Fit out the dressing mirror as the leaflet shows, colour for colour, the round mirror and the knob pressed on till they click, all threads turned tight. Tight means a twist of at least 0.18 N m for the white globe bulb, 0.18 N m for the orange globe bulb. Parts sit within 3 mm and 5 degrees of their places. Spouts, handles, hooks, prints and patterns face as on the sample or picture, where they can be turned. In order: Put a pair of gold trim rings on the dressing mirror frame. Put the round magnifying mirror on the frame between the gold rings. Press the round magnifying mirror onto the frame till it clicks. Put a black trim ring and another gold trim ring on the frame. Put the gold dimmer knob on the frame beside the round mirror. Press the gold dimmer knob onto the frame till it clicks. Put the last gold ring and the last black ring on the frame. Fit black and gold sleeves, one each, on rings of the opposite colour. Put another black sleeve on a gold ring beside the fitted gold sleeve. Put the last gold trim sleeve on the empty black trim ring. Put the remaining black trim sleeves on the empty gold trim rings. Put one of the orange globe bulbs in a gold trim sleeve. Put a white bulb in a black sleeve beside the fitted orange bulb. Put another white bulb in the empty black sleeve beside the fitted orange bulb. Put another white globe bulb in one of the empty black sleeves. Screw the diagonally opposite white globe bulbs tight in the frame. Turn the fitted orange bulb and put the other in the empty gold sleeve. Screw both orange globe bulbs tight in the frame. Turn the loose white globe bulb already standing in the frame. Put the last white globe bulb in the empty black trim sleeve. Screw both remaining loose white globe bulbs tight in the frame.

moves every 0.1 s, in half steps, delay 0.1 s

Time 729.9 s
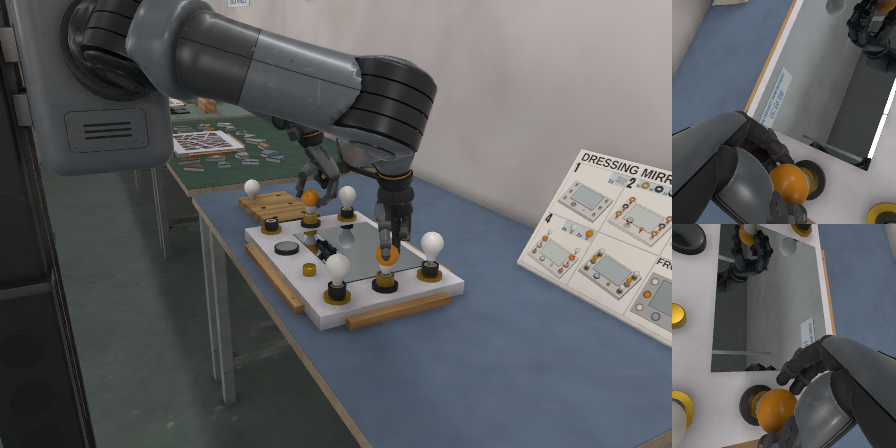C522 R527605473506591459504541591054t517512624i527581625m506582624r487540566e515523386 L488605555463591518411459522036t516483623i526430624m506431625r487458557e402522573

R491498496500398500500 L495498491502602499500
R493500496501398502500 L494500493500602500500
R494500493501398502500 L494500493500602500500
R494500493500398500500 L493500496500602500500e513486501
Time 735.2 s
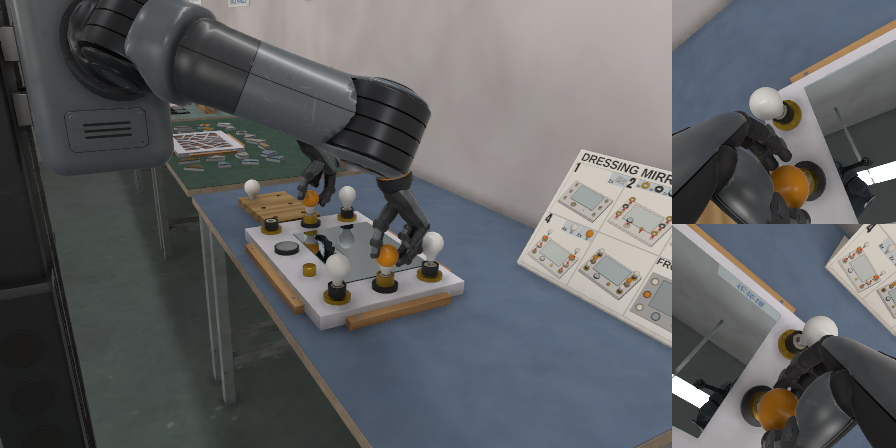C522 R528606472461591486590541515036t515516624i525568625m506567624r486542557e512532386 L488605556470591471448459425053t517488624i527419625m506418625r487460566e402527572

R497500490498604501500 L493500504498398501500e507514496
R496498493498588501500 L490500503498398501500e509514495
R496498493498564501500t509522496m500490497 L492498500501398502500e507516496
R497498497498536501500t513521496 L491500498501398502500e507520494
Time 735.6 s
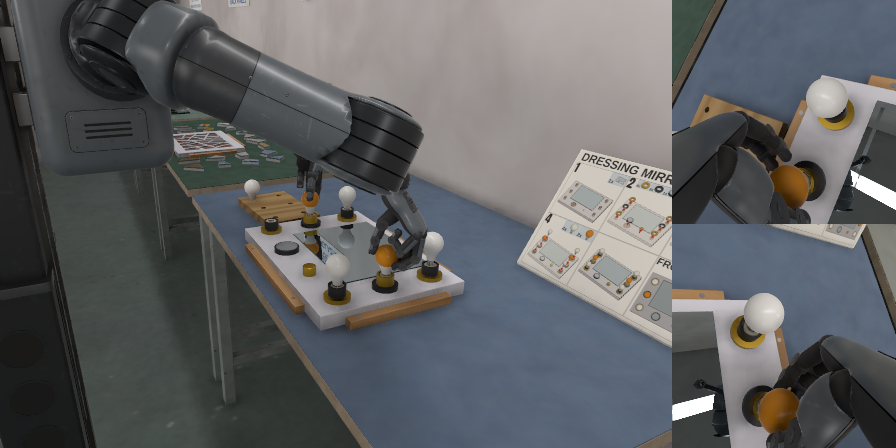C522 R528606471461591514579541454034t508518623i525568625m506568624r486543557e511537387 L487605557499591458515459410053t517488624i527419625m506418625r487460566e404530571

R498498499498514501500t516521497 L491500496500400500500e504520493
L493500498500416500500e502518493
L496500499500438500500
Rt516521496i499487497 L498502501500468500500
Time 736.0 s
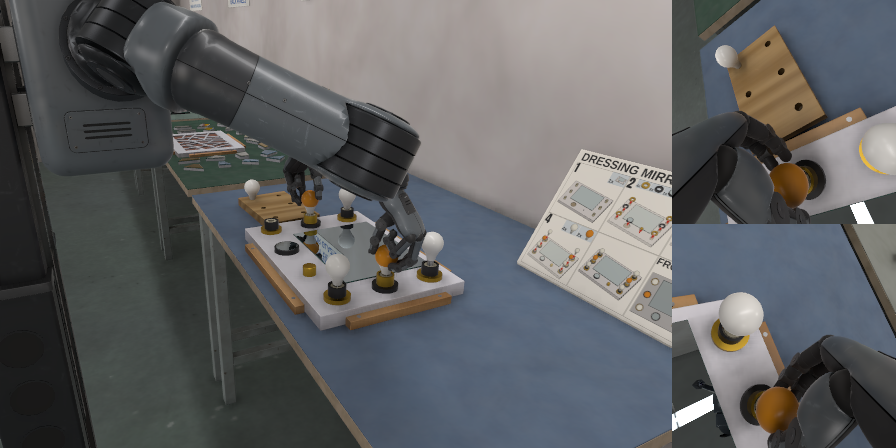C522 R528606470463591517574541447033t510518623i526569625m506566624r486543557e510537387 L486605556525591467568459439053t517488624i527419625m506418625r487460566e404534570

L500502500500490500500
hold
Rt517521496m500493497 L501500502
hold
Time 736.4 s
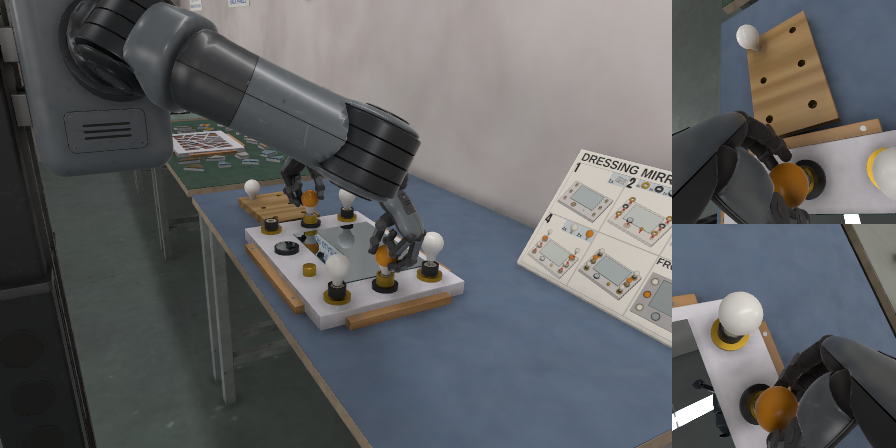C522 R527606470462591517574541447033t511518623i526569625m506565624r486543557e510537387 L486605556528591470574459446053t517488624i527419625m506418625r487460566e404535570

hold
hold
L501502504
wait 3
Rt508511499i499493498m500497499 Lt499495500i500505500m500505500
R504498505t499500500i500499500m500499500
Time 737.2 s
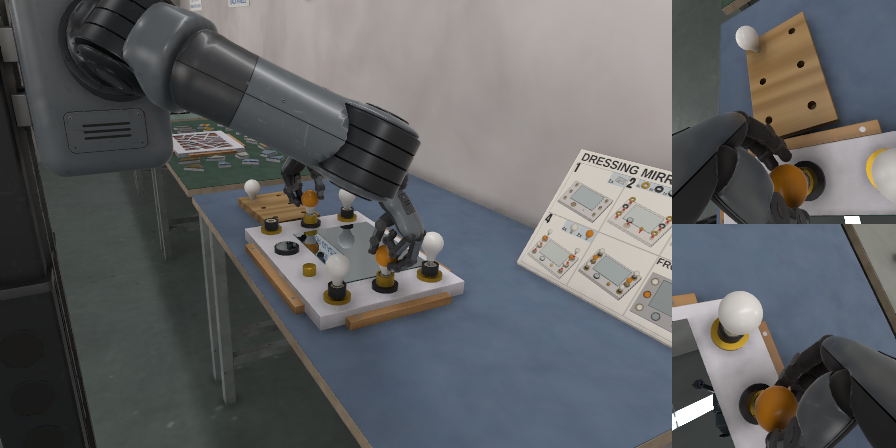C522 R527606470462591517574541447033t511518623i526569625m506565624r486543557e511537387 L486605556528591470574459446053t517488624i527419625m506418625r487460566e404535570

R504496505t500499500i500501500m500501500 Lt500495500i500505500m500505500
Rt501499500i500502500m500502500 Lt500496500i500505500m500505500
Rt502498500i500502500 Lt500501500i499505500m500505500
R503498503t502498500i500502500m500502499 L498500501500504500500i499506500m500505500
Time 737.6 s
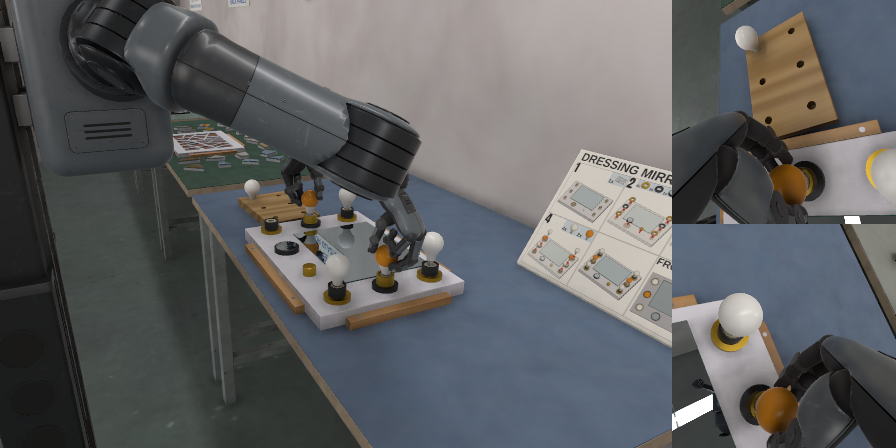C522 R528606471462591517574541446038t510516623i526572625m506568625r486543557e511537387 L486605556528591470574459446041t516484624i526426625m506425625r487460566e404535570

R502496501t504493500i501509500m500512499r500499504 L501500502500524500500i499506500m500505500
R502492501500500500500t504490500i501513499m500520499r500498506 L503500503500550500500i500503500m500505500
R500478500t504489500i501514499m500519500r500498507 L507500502500576500500t500498500m500501500
R500460500500496500500t503495500m500509500r500499505 L509500502500594500500t501490499i500504499m500502499e502476508
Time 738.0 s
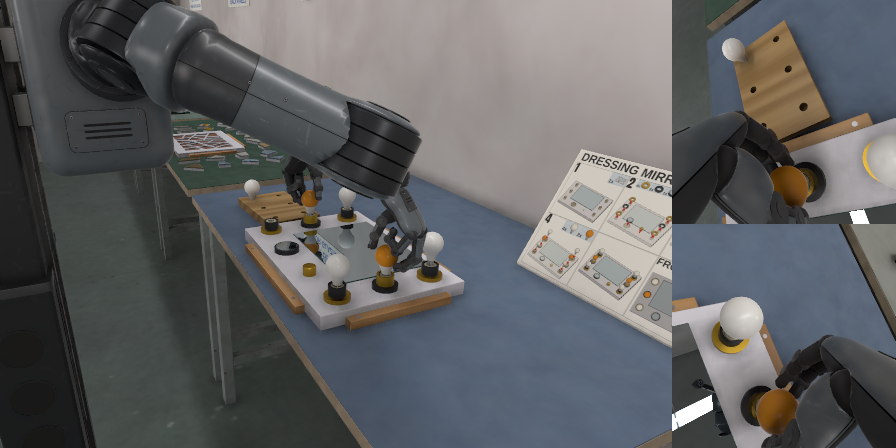C522 R528604471462591517573541446060t514507623i527583625m506584624r487541561e511536387 L486605557519591463557459429039t517486624i526430625m506430625r487460566e404533570

R502452501500484500500t502499500i500504500r500499504 L508500500500604500500t501483498i499508498m500506498r500500497
R507452502500468500500 L508500498502604499500t501478496i499511497m500509497
R511458509500456500500e512464497 L508500498502606499500r500500497
R518466513500450500500 L505500496499606498500t501479496i499512497m500510497r500500497
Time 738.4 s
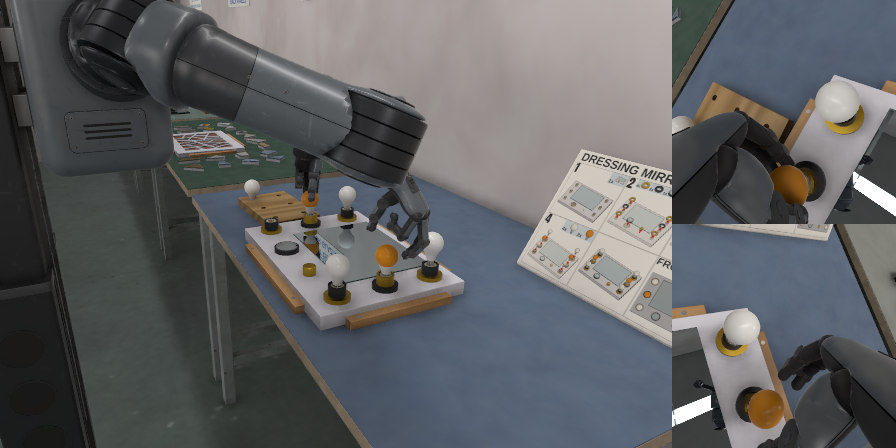C522 R529594471460591511582540459068t517504623i527589624m506589624r487540566e513530386 L488605557487591461491460409036t517483624i526431625m506430625r487460564e403528572

R523474516500448500500 L505500496499606498500r500500497
R528480519501448502500 L505500495500604500500r500500497
R531486520501448502500 L502500493502604499500e497480505
R533490522500446500500 L502500493501606498500r500499497
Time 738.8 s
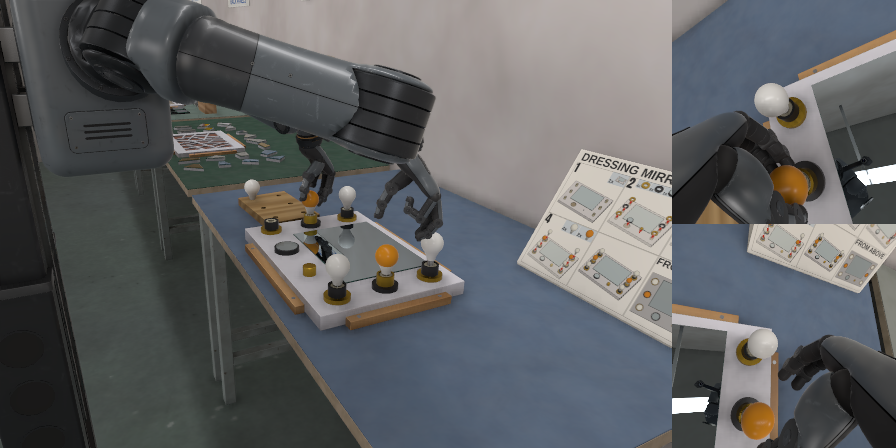C522 R535589474459591495591541494068t517504623i527589624m506589624r487540566e515526389 L488605556462591481428459444036t517483624i525431625m506431625r487460560e402525573

R533494522500448500500 L500500494499604498500
R533496522500448500500 L498500494499606498500
R531500522500448500500 L498500494500604500500r500499499
R531500522502448499500 L496500495500604500500
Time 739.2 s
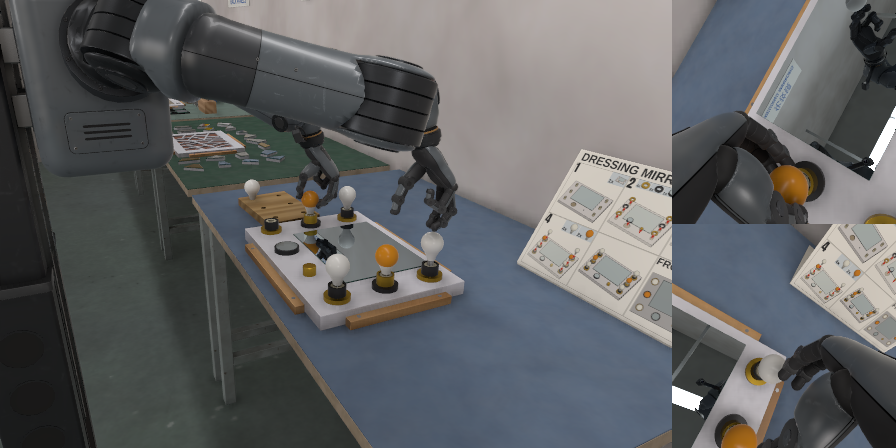C522 R542588478464591479586541529068t517504623i527589624m506589624r487540566e516524393 L488606555461591513410459512036t517483624i525431625m506431625r487459557e403522573

R533502520502446499500e504492520 L495500497499604498500
R531504520499446498500e504488522 L496500499499604498500
R526510520500450500500 L494500500500604500500
R523514516500454500500 L494500502500604500500
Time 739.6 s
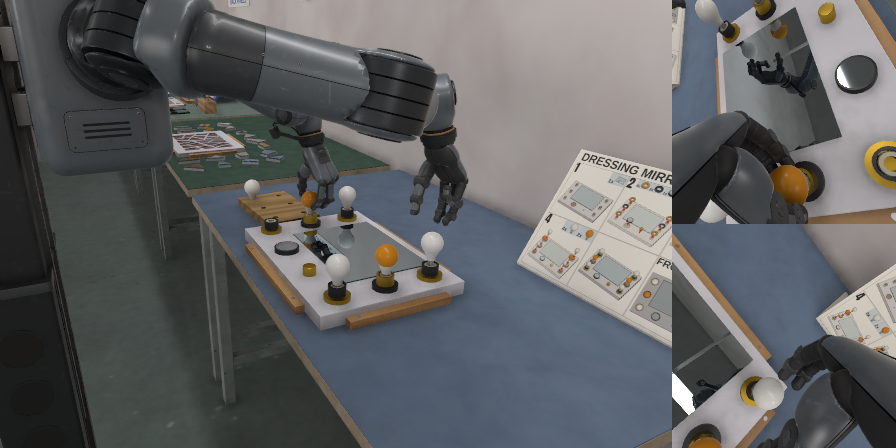C522 R549588483475591467568541561068t517504623i527589624m506589624r487540566e517523398 L487606555482591538445459573036t517483624i525431625m506431625r487458557e404519573

R515510510500472500500 L495502504500606500500
R507504502500490500500 L493500504500606500500e516490499
L493500506500604500500
L496502507500604500500
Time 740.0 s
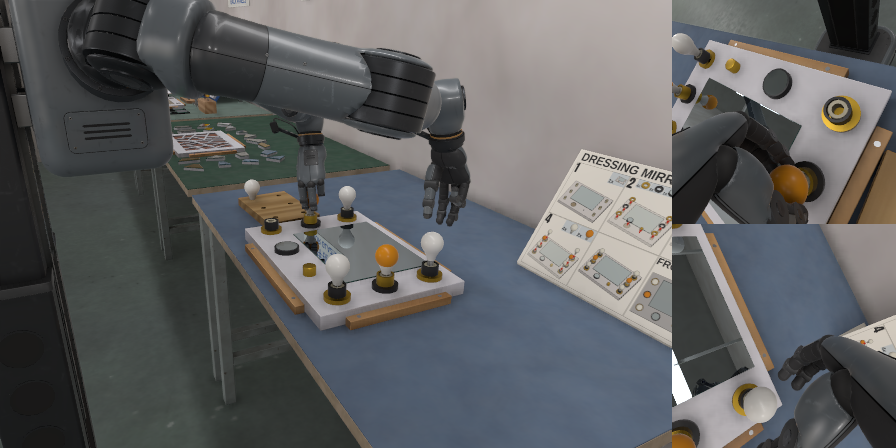C522 R552590484481591463556541572068t517504623i527589624m506589624r487540566e517523400 L486606555514591539513459590036t517483624i526431625m506430625r487458557e407518573

L496502507500606500500
L498502509500606500500
L498502509501606502500
L500502508502602501500
